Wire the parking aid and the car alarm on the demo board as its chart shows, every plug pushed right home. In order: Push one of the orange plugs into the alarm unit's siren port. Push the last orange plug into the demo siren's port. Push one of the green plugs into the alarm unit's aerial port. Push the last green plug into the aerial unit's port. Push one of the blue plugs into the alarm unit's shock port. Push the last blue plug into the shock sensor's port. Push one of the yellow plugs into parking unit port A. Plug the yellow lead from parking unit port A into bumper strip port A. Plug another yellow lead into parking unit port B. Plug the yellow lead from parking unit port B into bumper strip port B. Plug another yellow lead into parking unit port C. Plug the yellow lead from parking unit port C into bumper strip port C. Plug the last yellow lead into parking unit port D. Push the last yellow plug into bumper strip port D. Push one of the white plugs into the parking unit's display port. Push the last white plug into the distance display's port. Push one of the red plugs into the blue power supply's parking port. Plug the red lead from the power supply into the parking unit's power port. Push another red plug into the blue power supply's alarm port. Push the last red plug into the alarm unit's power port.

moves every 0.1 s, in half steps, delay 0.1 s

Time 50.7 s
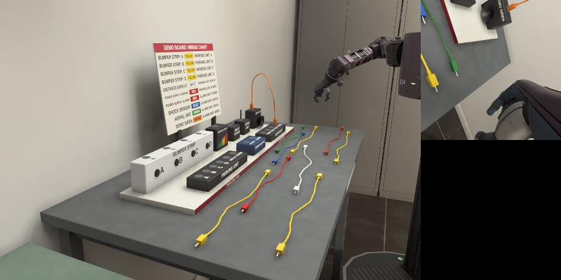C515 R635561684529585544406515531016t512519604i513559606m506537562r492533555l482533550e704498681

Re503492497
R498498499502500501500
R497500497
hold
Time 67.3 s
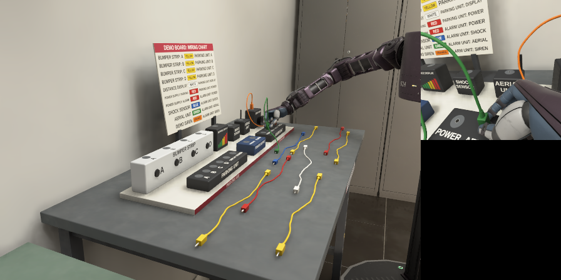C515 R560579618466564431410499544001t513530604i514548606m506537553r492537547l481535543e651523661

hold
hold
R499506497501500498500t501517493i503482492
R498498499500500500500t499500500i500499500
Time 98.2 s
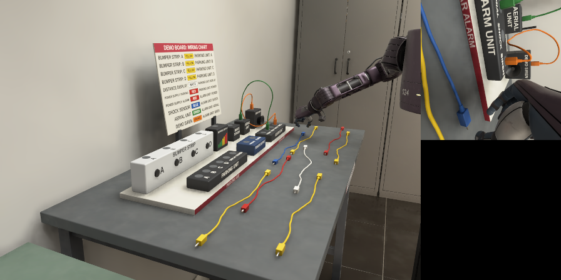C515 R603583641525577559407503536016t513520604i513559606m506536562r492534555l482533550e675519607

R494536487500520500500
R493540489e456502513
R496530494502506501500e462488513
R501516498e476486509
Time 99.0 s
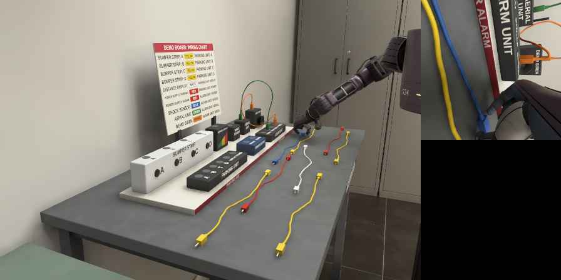C515 R602591639530577557410502544016t513520604i513559606m506536562r492534555l482533550e666518609

R499500497t500504500i500495500
hold
Ri500494500
Rt500503501i500494500
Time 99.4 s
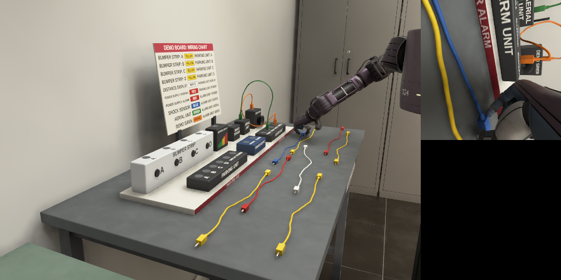C515 R602591639530577557410502544010t513523604i513555606m506536562r492534555l482533550e666519609

Rt500503501i500494500
Rt500504500i501494500
Rt500506500i501494500
Rt500503499i500497499
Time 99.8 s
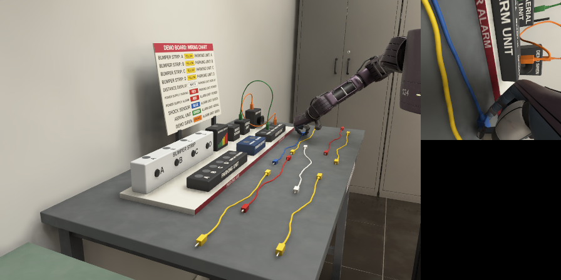C515 R602591639530577557410502544004t513526605i513549606m506536562r492534555l482533550e666519609

Rt501507498i501493497m500500499r500500499l501500499
Rt501512496i502489495m500500497r500500498l501500498
Rt501514496i502487495r500500497
Rt501513496m500500497l501500498
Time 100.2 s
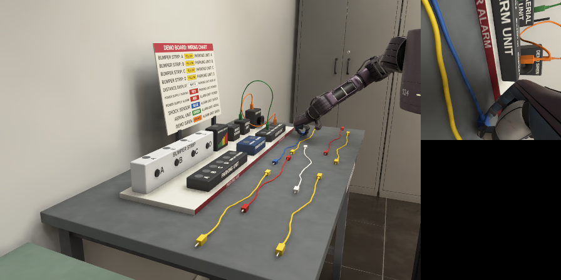C515 R602591639530577557410502544003t513527605i514548605m506537561r492534554l482533549e666519609

R499500497m500500497r500500498l501500498
Rr500500498
Rm500500497r500500498l500500498
hold
Rm500500497r500500498l500500498
hold
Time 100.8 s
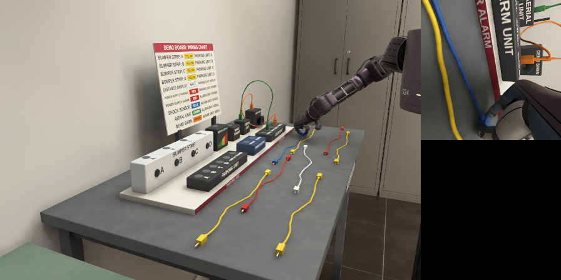C515 R602592639530577557410502544002t512527605i513548605m506537555r492533550l483533545e666519609

hold
R499478497t502512496m500501499r500501498l500501499
R499454497497502503500
R501438498489508513500
R504432499482512524500
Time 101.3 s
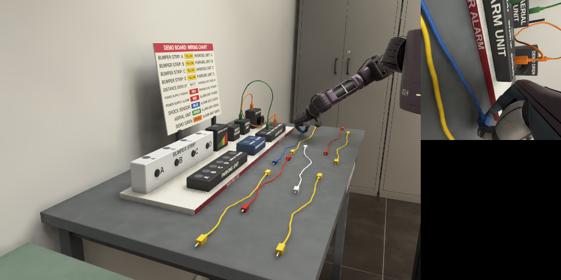C515 R602589639530577557410502544003t513527605i513548605m506537553r492534548l482533544e668518609

R506430494477514526500m500500499r499501499l500501499
R509432486476514528500
R514440475476514528500
R518450464476514528500
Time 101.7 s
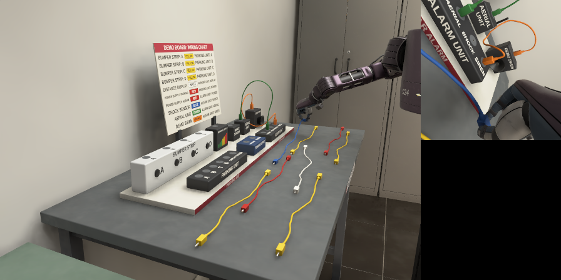C515 R603574637519589541415494553003t513527604i513548605m506538553r492535547l482534543e680516605

R521458454477514526500e553516467
R523466449477514526500
R520470445477514526500
R509472446477514526500
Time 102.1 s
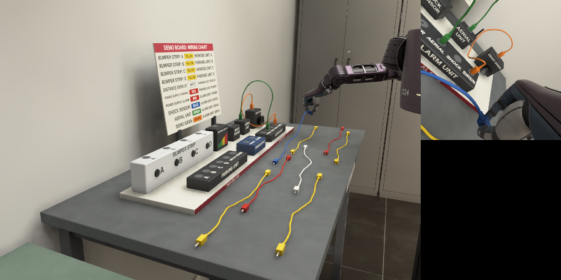C515 R606565630506596526422488562003t513527604i513548605m506538552r491535547l482535543e691519598

R483474461476514528500
R458478480476514528500
R444486498476514528500e467532512
R437492511476514528500e463534515
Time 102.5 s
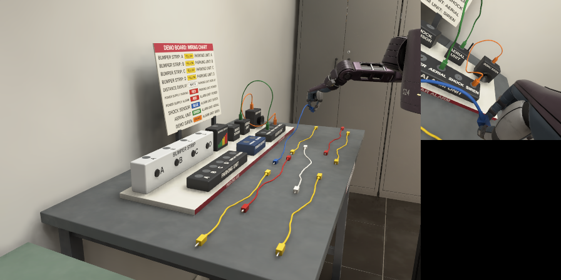C515 R604559620486599508433485572003t513527604i513548605m506538552r491535547l482535543e694523595

R437496519476514528500e462532515
R438496522476514528500
R441496521476514528500
R440498522476514528500
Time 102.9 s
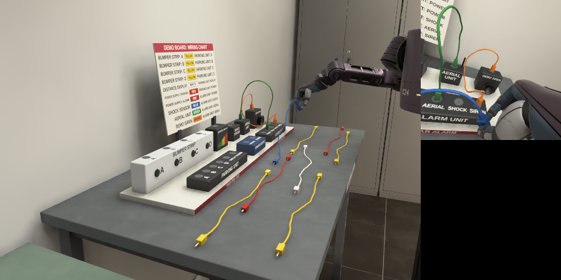C515 R591558623466594493444486581003t513527604i513548605m506538552r491535547l482535543e686529598

R438500522478514529500
R438502522478516529500e456532507
R440506522476516528500e454534504
R443512521476514528500e458534501
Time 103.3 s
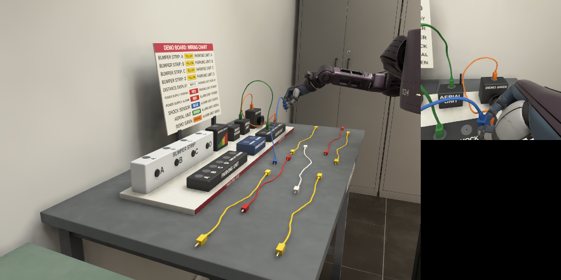C515 R578558628447583482455490589003t513527604i513548605m506538552r491535547l482535543e678534600

R448524519478514529500
R457538515479514527500
R472546510486510518500
R484544503492506510500
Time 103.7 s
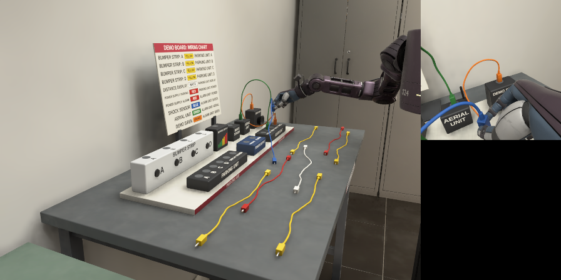C515 R567562632430567475465498594003t513527604i513548605m506538552r491535547l482535543e670542600

R494528498
hold
R501502498
hold
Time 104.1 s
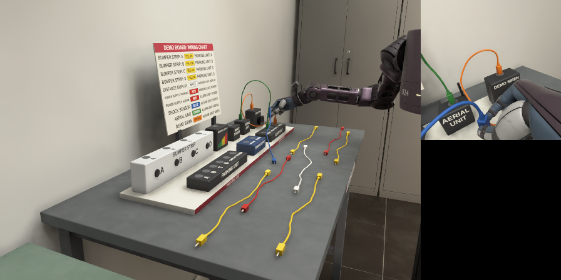C515 R564568633426563475468500595003t513527604i513548605m506538552r491535547l482535543e668545598

hold
R501500496
R502502492
R503506490
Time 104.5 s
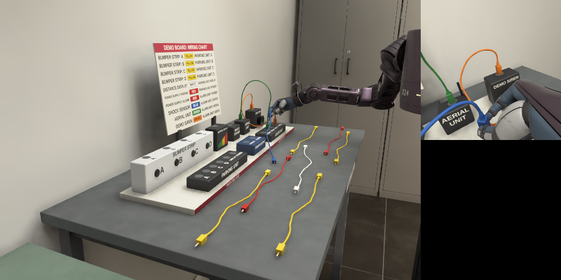C515 R565568633427563475468500595003t513527604i513548605m506538552r491535547l482535543e668545598

R503508490
R502508492
R502506492
R505506491
